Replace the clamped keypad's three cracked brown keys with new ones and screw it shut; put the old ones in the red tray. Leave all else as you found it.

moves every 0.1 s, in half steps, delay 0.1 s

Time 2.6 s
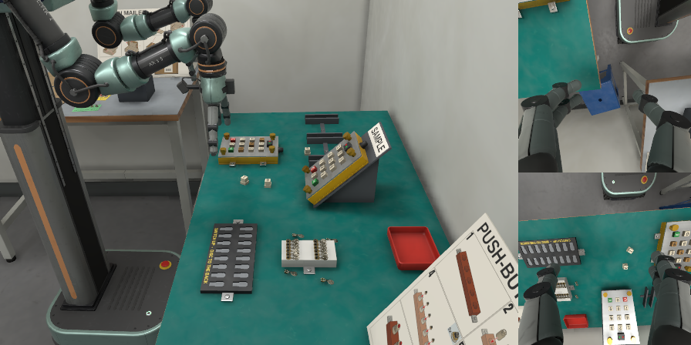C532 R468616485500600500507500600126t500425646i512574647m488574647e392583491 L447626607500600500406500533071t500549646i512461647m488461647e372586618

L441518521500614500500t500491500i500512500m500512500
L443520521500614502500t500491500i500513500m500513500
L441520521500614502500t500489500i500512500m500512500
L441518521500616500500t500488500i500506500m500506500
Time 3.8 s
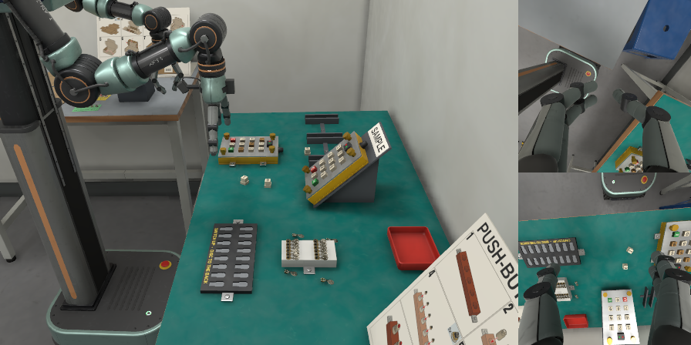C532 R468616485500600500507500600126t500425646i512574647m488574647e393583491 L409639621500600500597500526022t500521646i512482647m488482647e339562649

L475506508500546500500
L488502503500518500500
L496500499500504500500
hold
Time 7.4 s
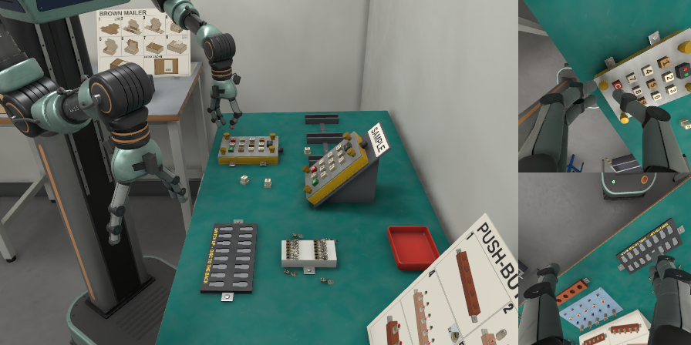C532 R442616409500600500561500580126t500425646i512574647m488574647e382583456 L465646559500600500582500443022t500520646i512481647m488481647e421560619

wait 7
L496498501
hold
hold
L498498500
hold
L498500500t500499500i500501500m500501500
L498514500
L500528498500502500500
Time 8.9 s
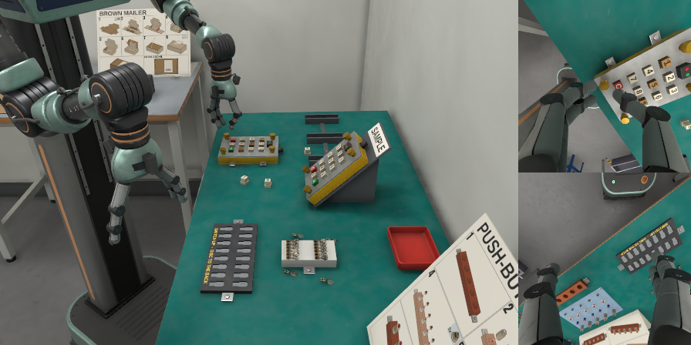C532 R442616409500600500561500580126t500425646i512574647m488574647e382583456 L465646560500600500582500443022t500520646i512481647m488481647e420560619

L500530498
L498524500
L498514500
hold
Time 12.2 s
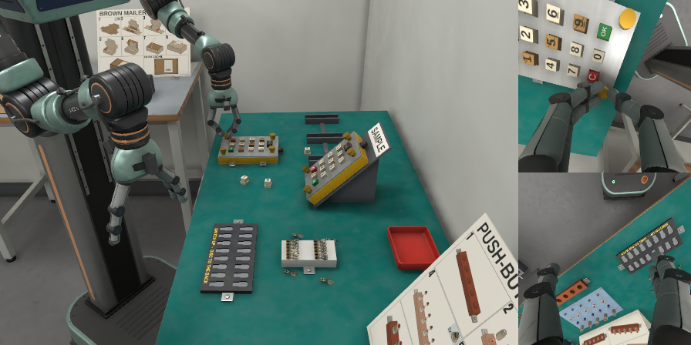C532 R442616409500600500561500580126t500425646i512574647m488574647e382583456 L464653559500600500404500471006t500512645i512491646m488488647e415564614

L498500500500384500500
L500500500500382500500
L500500500500382500500
L498500502500384500500
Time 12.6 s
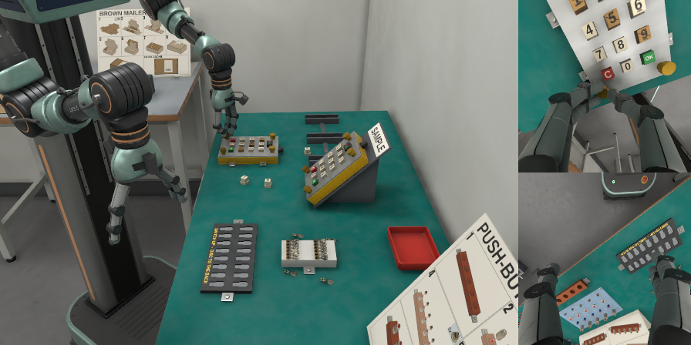C532 R442616409500600500561500580126t500425646i512574647m488574647e382583456 L465653559500600500462500408006t500512645i512491646m488488647e415564614

L498498502500388500500
L498500502500416500500
L498500500500460500500
hold
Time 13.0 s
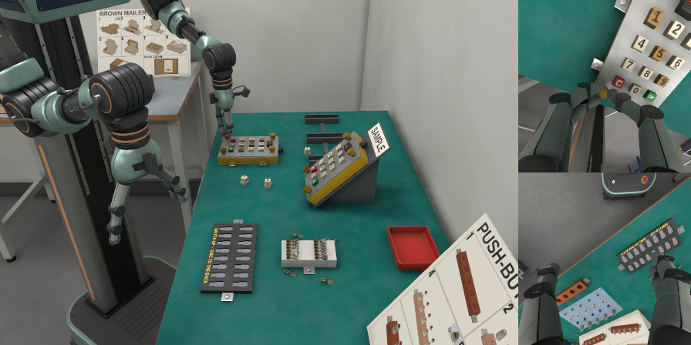C532 R442616409500600500561500580126t500425646i512574647m488574647e382583456 L465653559500600500536500407006t500512645i512491646m488488647e416564614

Lt500491496m500511495
hold
Lt500496498i500503499m500505498
L496500501500502500500t500499500i500499500m500499500
L496498501500530500500t500501500i500498500m500498500
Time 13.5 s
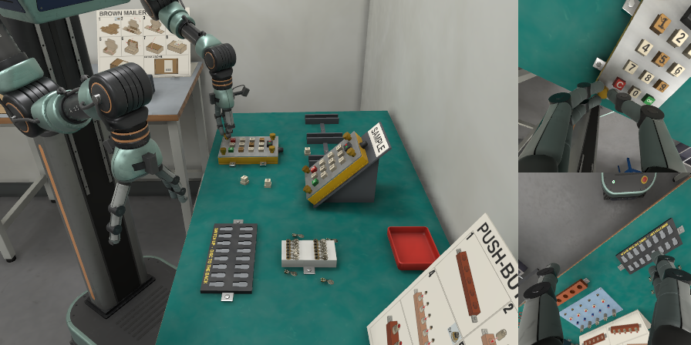C532 R442616409500600500561500580126t500425646i512574647m488574647e382583456 L465653559500600500540500409006t500512645i512491646m488488647e416564614

L496498499500574500500t500502500i500497500m500497500
L494498499500604500500t500504500i500496500m500496500
L494496501500614500500t500505500i500494500m500495500
L496496501500614500500i500494500m500497500
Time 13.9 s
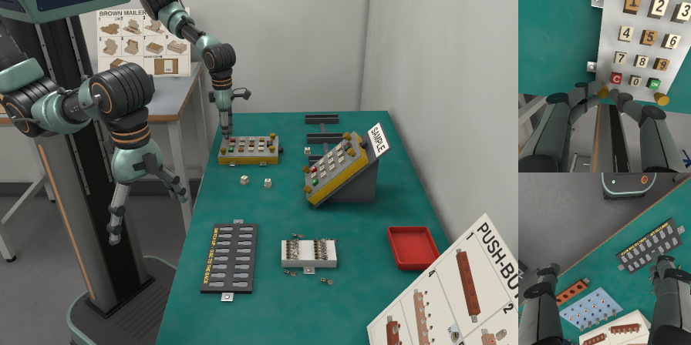C532 R442616409500600500561500580126t500425646i512574647m488574647e382583456 L465653559500600500494500400012t500515645i512487647m488485647e415564614

L498496500500616500500t500502500i500496500
L498498500500614500500
L496498501500614500500
L496498501498614500500
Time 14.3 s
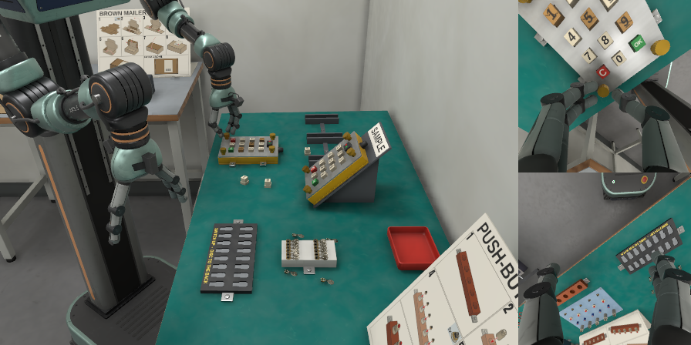C532 R442616409500600500561500580126t500425646i512574647m488574647e382583456 L464652559500600501415500448020t500519645i512482647m488482647e415564614

L497498503498612500500i500501500
L498498502500612500500
L498498502500612498500
L498498502500612498500
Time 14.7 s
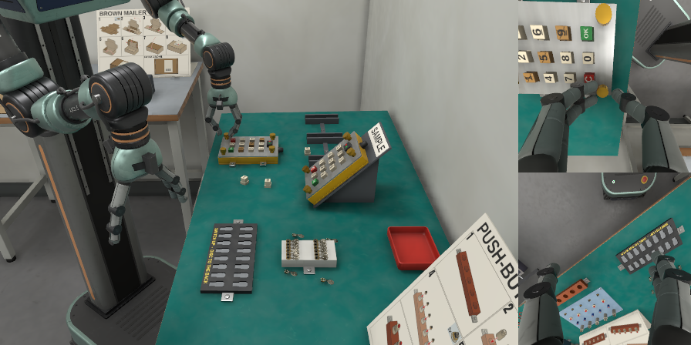C532 R442616409500600500561500580126t500425646i512574647m488574647e382583456 L464652560500600500402500519020t500519645i512482647m488482647e416563615

L498498502500614500500
L500498502502612500500
L500500502500610500500
L500500502500612500500
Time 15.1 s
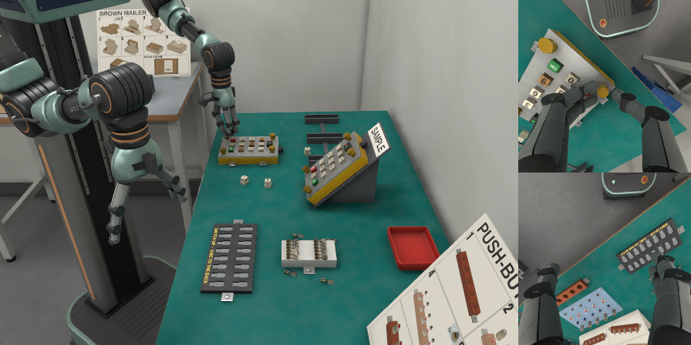C532 R442616409500600500561500580126t500425646i512574647m488574647e382583456 L464652560500600500449500586019t500519645i512483647m488482647e416563615

L500498502500614500500
L500498500500612500500
L500498500500610500500
L500498500500612498500
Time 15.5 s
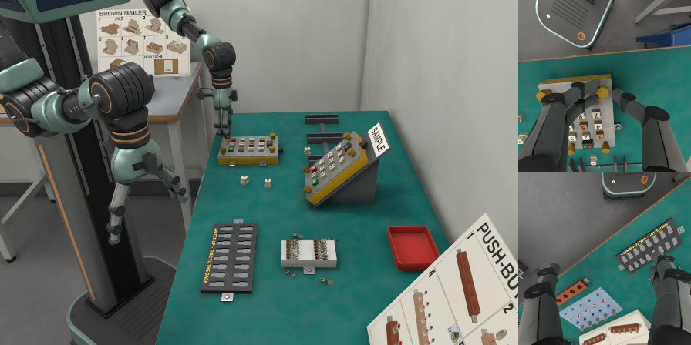C532 R442616409500600500561500580126t500425646i512574647m488574647e382583456 L465652560500600500529500596019t500519645i512483647m488482647e417563616

L500498498500610498500
L498498498500612500500
L498500498502612500500
L500502498500612500500
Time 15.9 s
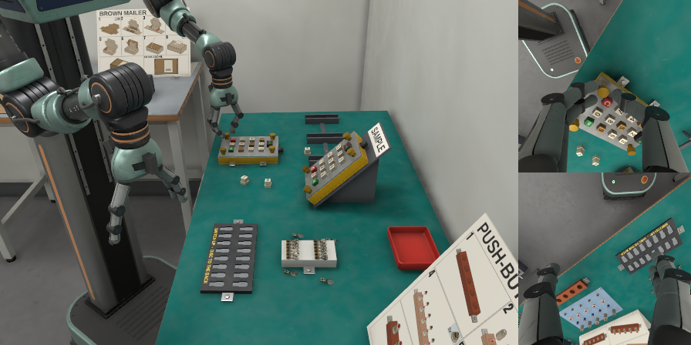C532 R442616409500600500561500580126t500425646i512574647m488574647e382583456 L465652560500600500591500542019t500519645i512483647m488482647e417563615

L500502498500612500500
L500500498500612498500
L498500498500590498500
L496500499500546500500
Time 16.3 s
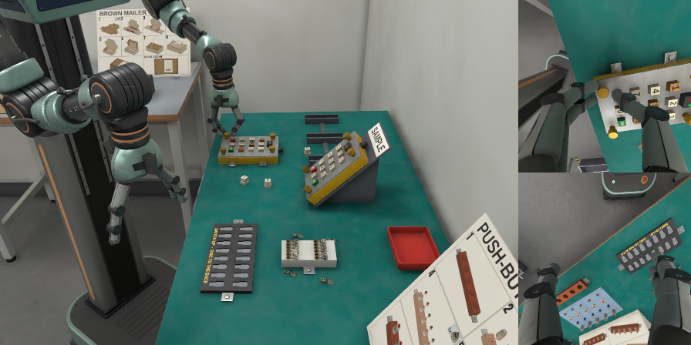C532 R442616409500600500561500580126t500425646i512574647m488574647e382583456 L465653559500600500592500460019t500519645i512483647m488482647e417564614

L496500501500512500500
L498498500
hold
Lt500495500i500505500m500506500
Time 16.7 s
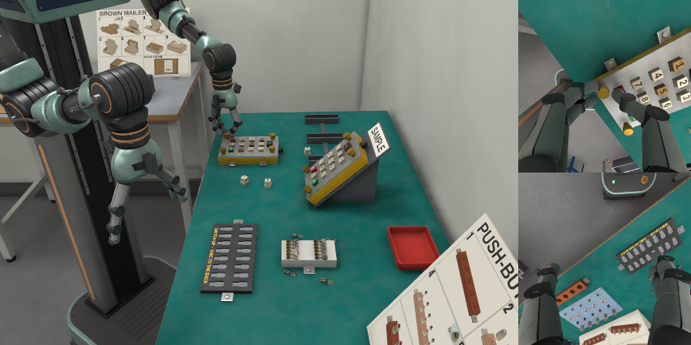C532 R442616409500600500561500580126t500425646i512574647m488574647e382583456 L465653559500600500582500442019t500519645i512483647m488482647e416564614

hold
L498498500500498500500t500495500i500505500
Lt500495500i500505500m500506500
L498498500500496500500t500499500i500505500m500501499
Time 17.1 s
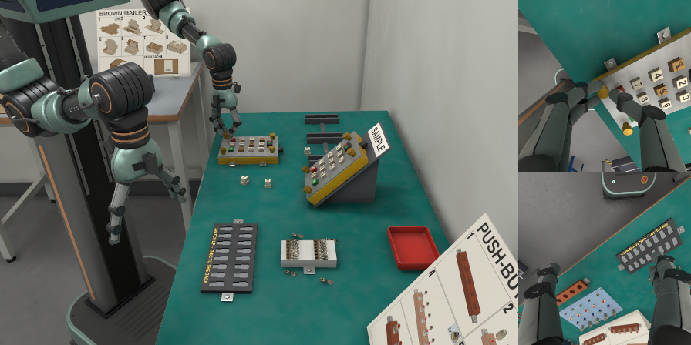C532 R442616409500600500561500580126t500425646i512574647m488574647e382583456 L465653559500600500582500443011t500515646i512487647m488486647e416564614

L498498500500492500500t500499499i500501499m500502499
L498500500500470500500t500495498i500503498m500505498
L498500500500430500500t500492496i500505497m500507497
L498498502500400500500t500493498i500504499m500506498
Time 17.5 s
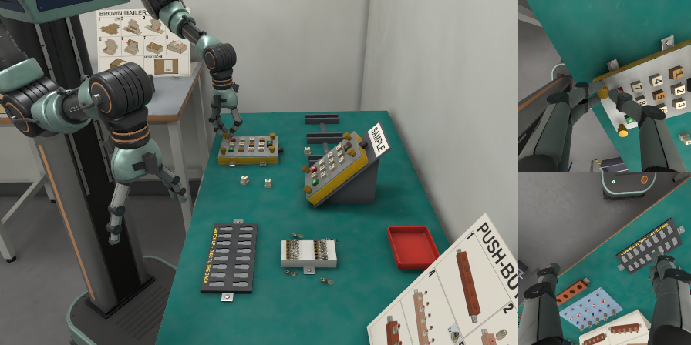C532 R442616409500600500561500580126t500425646i512574647m488574647e382583456 L465653559500600500591500459009t500514645i512489646m488487647e416564614

L498498502500392500500i500504499
L497498503500388500500t500494498
L497498503500388500500t500493497i500505498m500506498
L497498503500384500500t500492496i500506497m500507497
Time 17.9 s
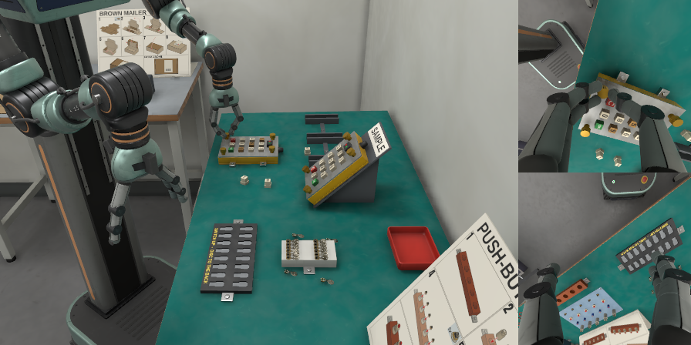C532 R442616409500600500561500580126t500425646i512574647m488574647e382583456 L465653560500600500592500538008t500513645i512489647m488488647e417563615

L497498503500384500500
L496498501500384500500t500492497i500506498
L494498501500384500500
L494498501500382500500
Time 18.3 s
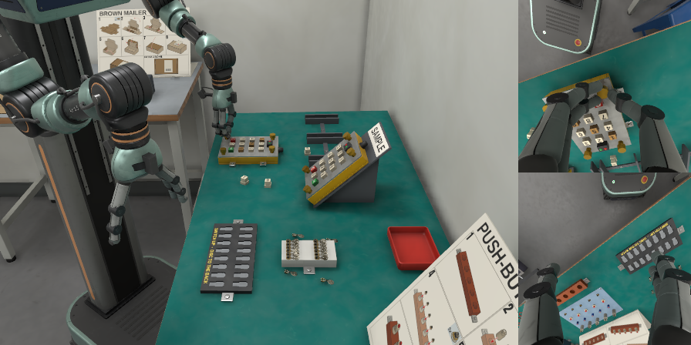C532 R442616409500600500561500580126t500425646i512574647m488574647e382583456 L465653560500600500531500595007t500513645i512489646m488488646e416563615

L496498501500382500500
L496498499500382500500
L496498499500382500500
L496498499500382500500
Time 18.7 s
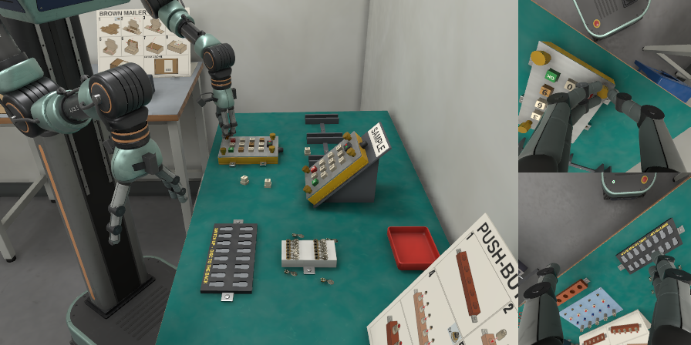C532 R442616409500600500561500580126t500425646i512574647m488574647e382583456 L464653560500600500447500585007t500513645i512489646m488488647e416563615

L498498498500384500500
L498498498500386500500
L498498498500386498500
L498498498500382498500
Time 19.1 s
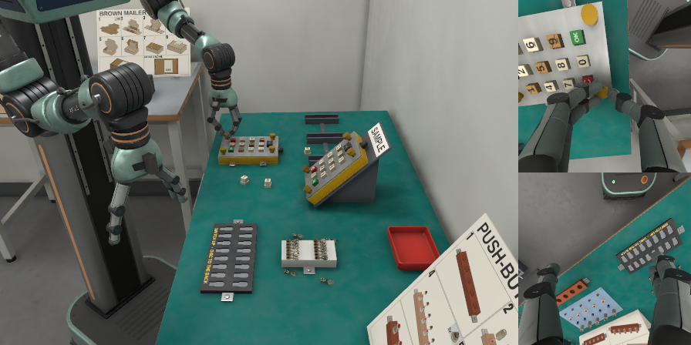C532 R442616409500600500561500580126t500425646i512574647m488574647e382583456 L464653559500600500401500514007t500513645i512489646m488488646e415564614

L498498498500382500500
L500498498500382500500
L500498500500384500500
L500498500500384498500
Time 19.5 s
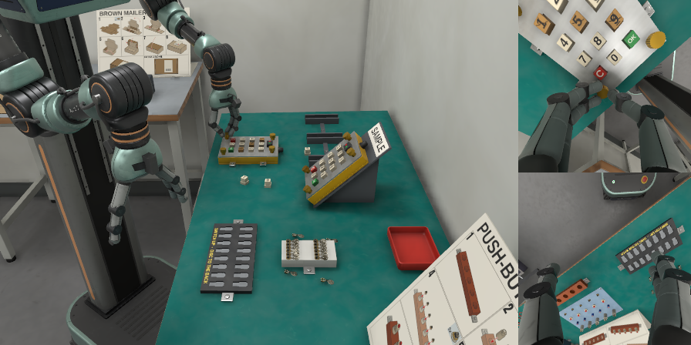C532 R442616409500600500561500580126t500425646i512574647m488574647e382583456 L464653559500600500426500433007t500513645i512489646m488488646e415564614

L500500500500384498500
L500498500500382500500
L500498502500384500500
L500500502500396500500
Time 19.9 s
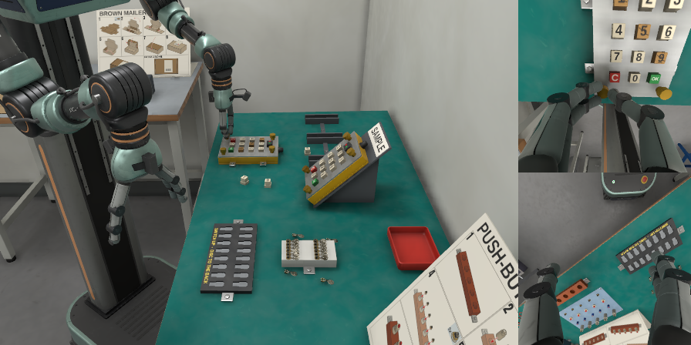C532 R442616409500600500561500580126t500425646i512574647m488574647e382583456 L465653559500600500504500400007t500513645i512489646m488488646e415564614

L498498500500440500500
L498498500
hold
hold
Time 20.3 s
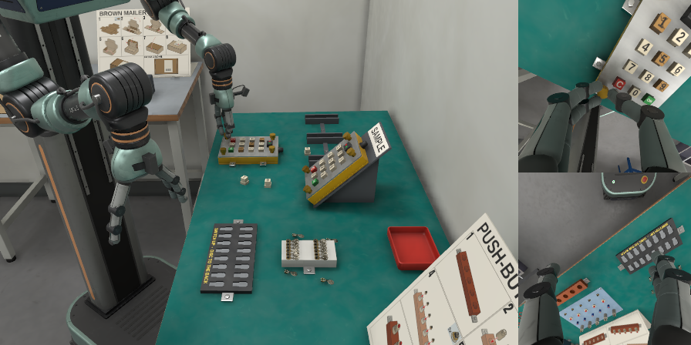C532 R442616409500600500561500580126t500425646i512574647m488574647e382583456 L465653559500600500540500408007t500513645i512489646m488488646e416564614

Lt500495498i500504498m500504499
L498498500500508500500t500499500i500501500m500501500
L496498501500548500500t500501500i500499500m500499500
L496498501500590500500t500502500i500498500m500498500
L496496501500610500500t500503500i500496500m500496500
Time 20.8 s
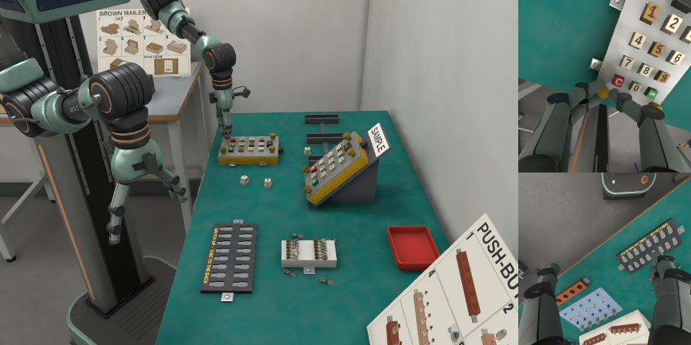C532 R442616409500600500561500580126t500425646i512574647m488574647e382583456 L465653559500600500517500401010t500514646i512488647m488487647e416564614

L496496499500616500500t500504500i500496500m500496500
L496496501500616500500
L496498501500612500500i500497500
L496498501500612500500m500499500
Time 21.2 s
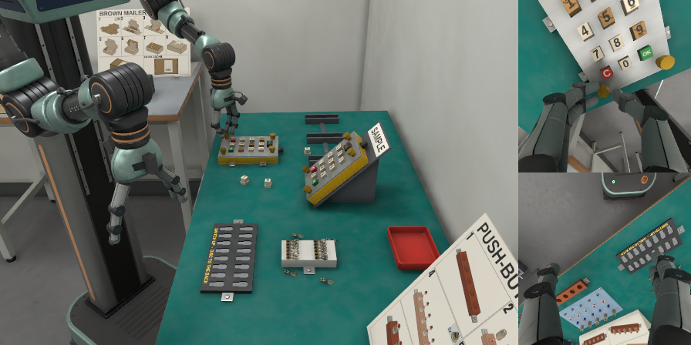C532 R442616409500600500561500580126t500425646i512574647m488574647e382583456 L464652559500600501436500423017t500518646i512484647m488484647e415564614

L496498501498610500500
L497498503498612500500
L497498503500610500500
L498498502500612498500
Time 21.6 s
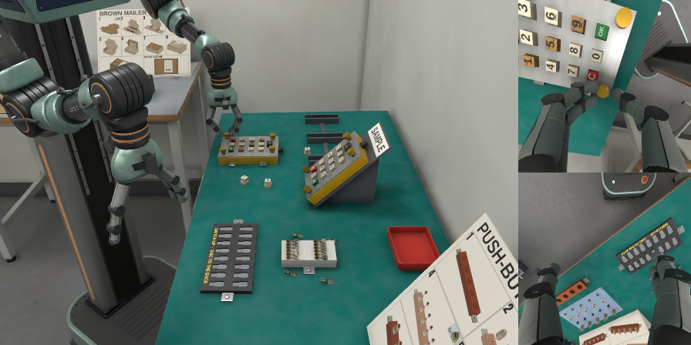C532 R442616409500600500561500580126t500425646i512574647m488574647e382583456 L464652559500600500400500506019t500519646i512482647m488483647e416563615

L498498502500612500500
L498498502500614500500
L498498502500614500500
L498500502500612500500
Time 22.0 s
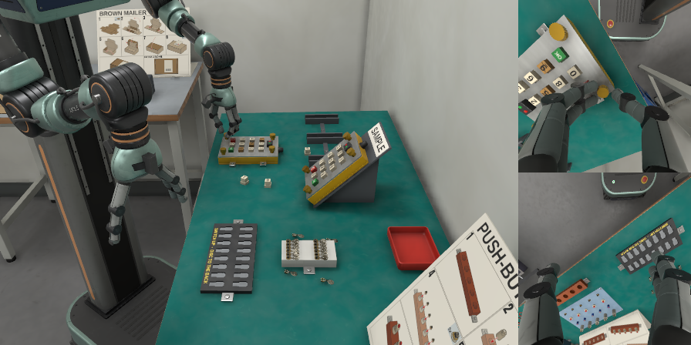C532 R442616409500600500561500580126t500425646i512574647m488574647e382583456 L464652560500600500430500571019t500519646i512482647m488483647e416563615

L500500502500612500500
L500498502500614498500
L500498500500612498500
L500498500500612500500
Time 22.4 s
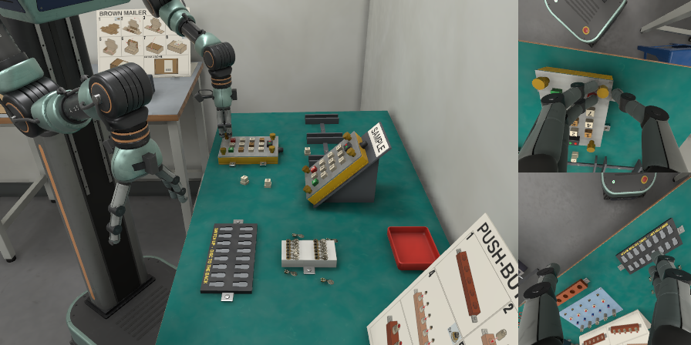C532 R442616409500600500561500580126t500425646i512574647m488574647e382583456 L464652560500600500506500600019t500519646i512482647m488483647e416563616

L500498500502614500500
L500498500502610500500
L500498498500610500500
L500498498500612500500
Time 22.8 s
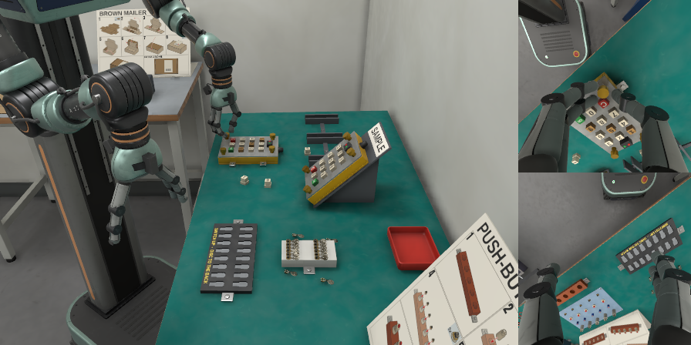C532 R442616409500600500561500580126t500425646i512574647m488574647e382583456 L465652560500600500579500562019t500519646i512482647m488483647e417563615

L500500498500612500500
L500502498500612500500
L498502498500612500500
L498502498500610500500
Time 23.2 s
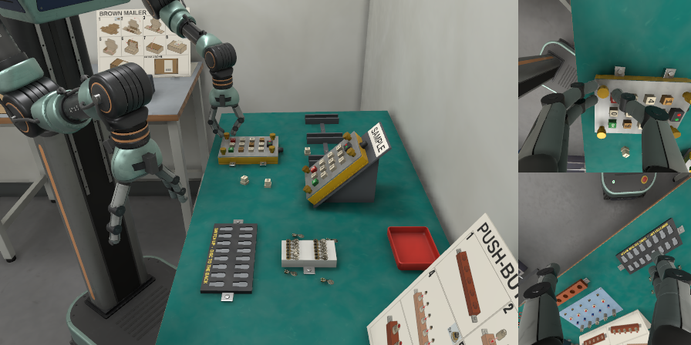C532 R442616409500600500561500580126t500425646i512574647m488574647e382583456 L465653559500600500599500483019t500519646i512482647m488483647e417564615

L498500498500574500500
L498498500500532498500
L496498501
L496500501500500500500
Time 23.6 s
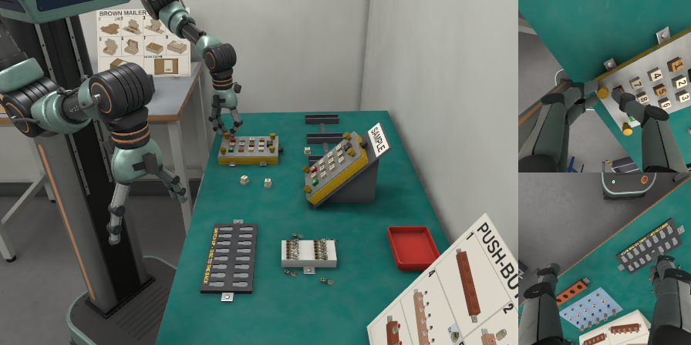C532 R442616409500600500561500580126t500425646i512574647m488574647e382583456 L465653559500600500582500442019t500519646i512482647m488483647e416564614

hold
Lt500497500i500503500m500503500
Lt500494500i500505500m500505500
Li500505500m500505500
L498498500500498500500t500494500i500506500m500505500
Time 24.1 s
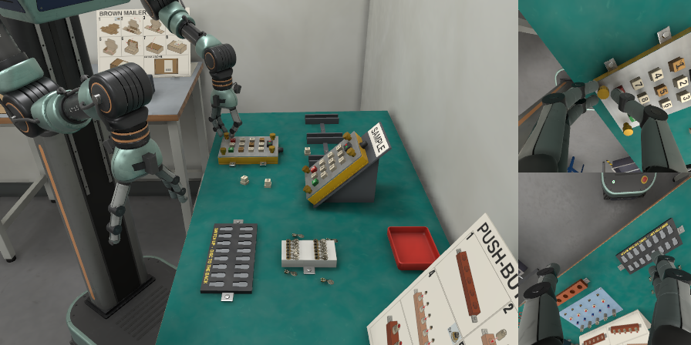C532 R442616409500600500561500580126t500425646i512574647m488574647e382583456 L465653559500600500582500442015t500516646i512484647m488485647e416564614

Lt500500499i500506500m500503500
L498498500500494500500t500498499i500501499m500501499
L498498500500488500500t500495497i500503498m500504498
L498498500500454500500t500490497i500504498m500506498
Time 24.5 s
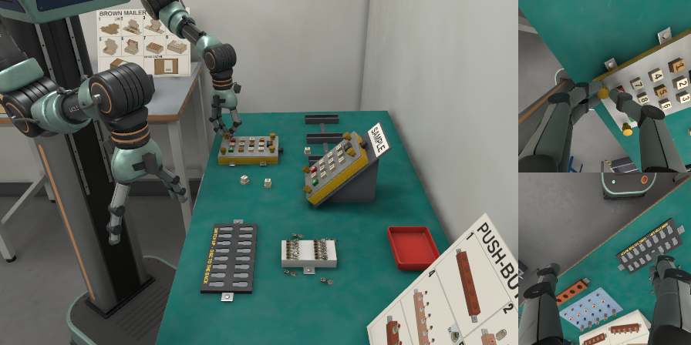C532 R442616409500600500561500580126t500425646i512574647m488574647e382583456 L465653559500600500583500444010t500515646i512488647m488487647e416564614

L498498502500416500500t500489496i500506498m500507498
L498498502500396500500m500507497
L497498503500390500500m500508497
L497498503500388498500
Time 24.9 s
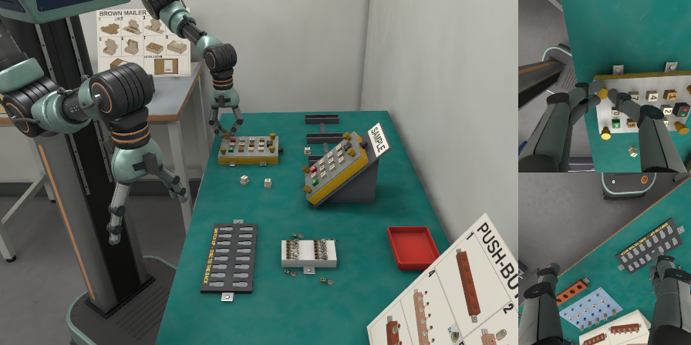C532 R442616409500600500561500580126t500425646i512574647m488574647e382583456 L465653560500600500600500505008t500513645i512488647m488488647e417564614

L497498503500390500500
L494498501500390500500
L496498501500388500500
L494498501500382500500
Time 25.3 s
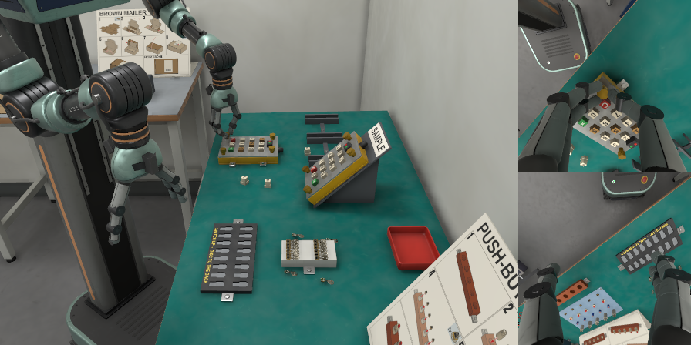C532 R442616409500600500561500580126t500425646i512574647m488574647e382583456 L465653560500600500571500570008t500513646i512489647m488488647e416563615

L494498501500384500500
L496498499500382500500
L496498499500384500500
L496498499500384500500
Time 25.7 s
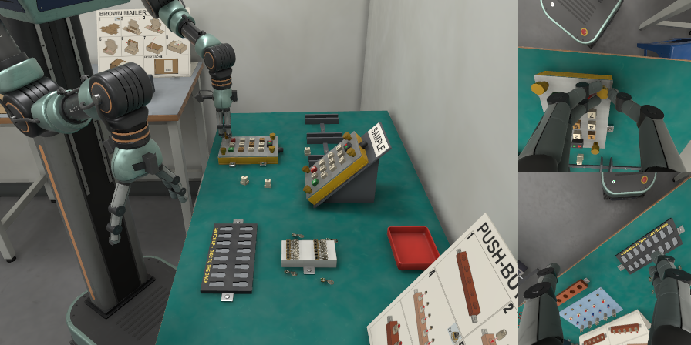C532 R442616409500600500561500580126t500425646i512574647m488574647e382583456 L465653560500600500492500600008t500513646i512489647m488488647e416563615

L496498499500382500500
L498498498500382500500
L498498498500384500500
L498498498500384498500
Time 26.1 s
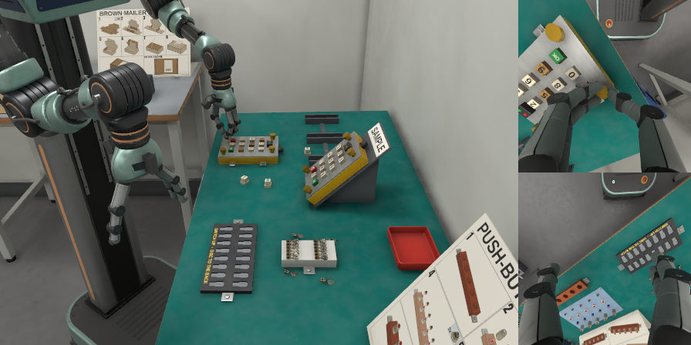C532 R442616409500600500561500580126t500425646i512574647m488574647e382583456 L464653560500600500418500557008t500513646i512489647m488488647e416564614

L498498498500386498500
L500498498500384500500
L500498498500382500500
L500498498500382500500
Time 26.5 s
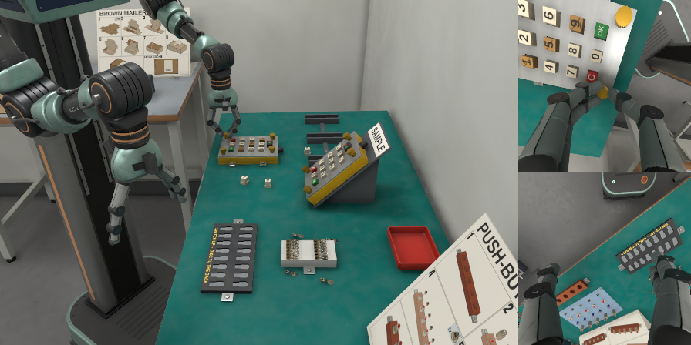C532 R442616409500600500561500580126t500425646i512574647m488574647e382583456 L464653559500600500403500475008t500513646i512489647m488488647e415564614

L500498500500384500500
L500498500500384500500
L500498500500382500500
L500498500500382500500
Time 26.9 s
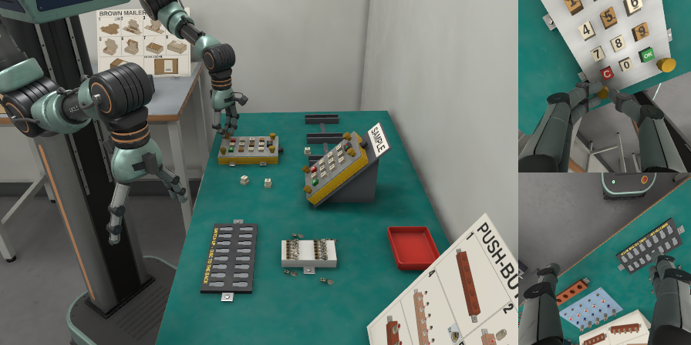C532 R442616409500600500561500580126t500425646i512574647m488574647e382583456 L465653559500600500468500405008t500513645i512489647m488488647e415564614

L500498502500384500500
L498498502500412500500
L498498500500456498500
hold
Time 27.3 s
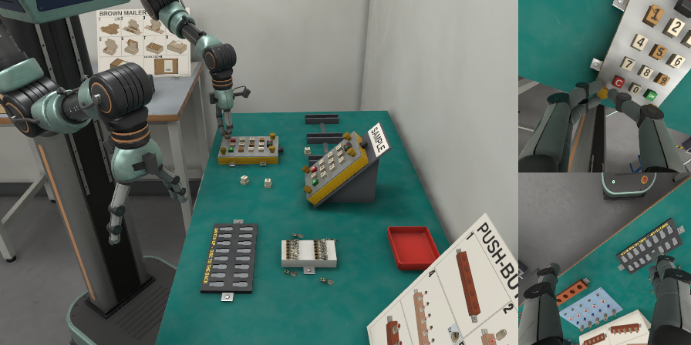C532 R442616409500600500561500580126t500425646i512574647m488574647e382583456 L465653559500600500535500406008t500513646i512489647m488488647e416564614

L498498500500498500500
hold
hold
Lt500496499i500503499m500504499
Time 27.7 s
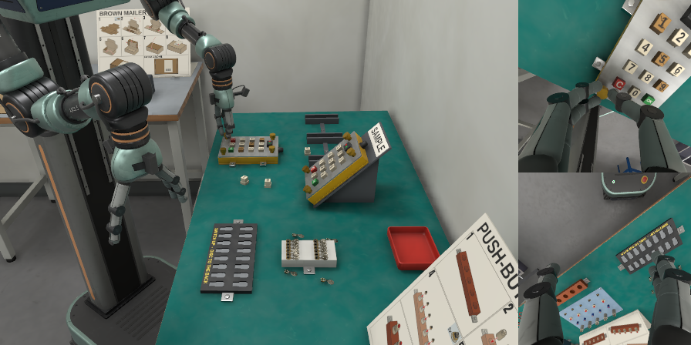C532 R442616409500600500561500580126t500425646i512574647m488574647e382583456 L465653559500600500541500409008t500513646i512489647m488488647e416564614

L496498501500510500500t500501500i500501500m500501500
L496498501500548500500t500502500i500498500m500498500
L496496501500590500500t500503500i500497500m500497500
L496496499500610500500t500503500i500496500m500495500
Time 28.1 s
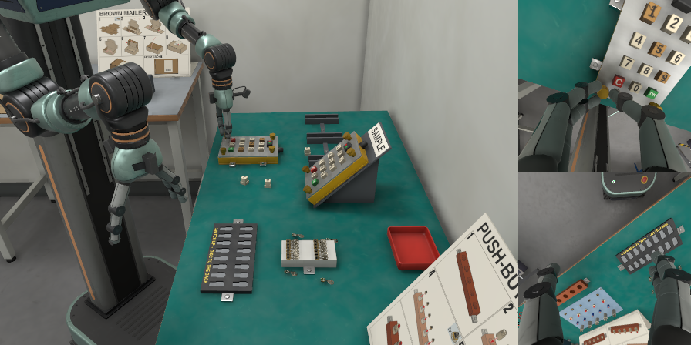C532 R442616409500600500561500580126t500425646i512574647m488574647e382583456 L465653559500600500517500402011t500515646i512487647m488487647e416564614

L496496499500616498500t500503500i500496500
L496496501500616498500
L494496501500616500500
L496498501500614500500
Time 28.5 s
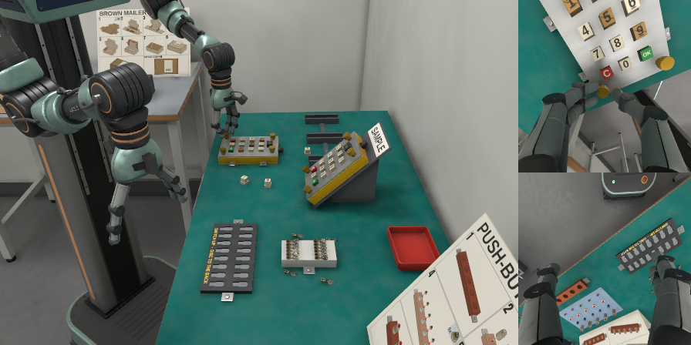C532 R442616409500600500561500580126t500425646i512574647m488574647e382583456 L464652559500600500437500423018t500518646i512483647m488483647e415564614

L497498503500612500500
L497498503500612500500
L498498502500612500500
L498500502500612500500
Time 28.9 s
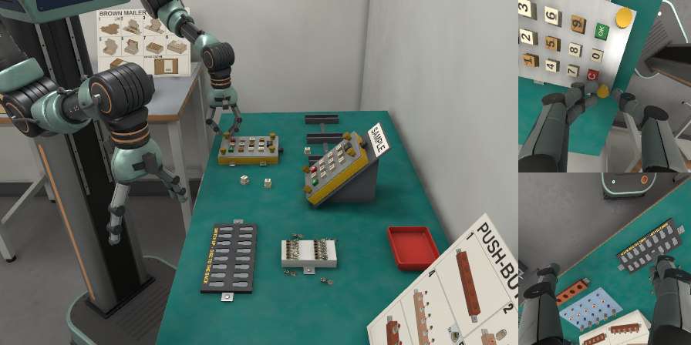C532 R442616409500600500561500580126t500425646i512574647m488574647e382583456 L464652559500600500400500495019t500518646i512483647m488482647e415563615

L498500502500614500500
L498498502500614500500
L498498502500610500500
L500498502500612498500
